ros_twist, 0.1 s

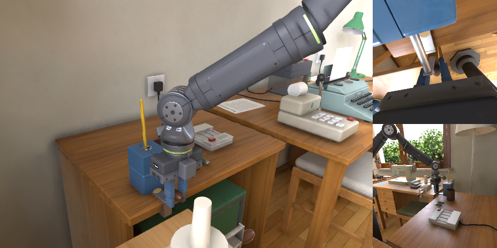R 564 356 770, 0 0 -100, 1 -100 0, 24. Camera 163 694 1169, 69 -62 -38, -65 -76 4

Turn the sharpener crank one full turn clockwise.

twist: {linear: {x: 0.000, y: 0.000, z: 0.000}, angular: {x: 0.00, y: 0.00, z: 0.00}}
gripper: {position: 0.022}
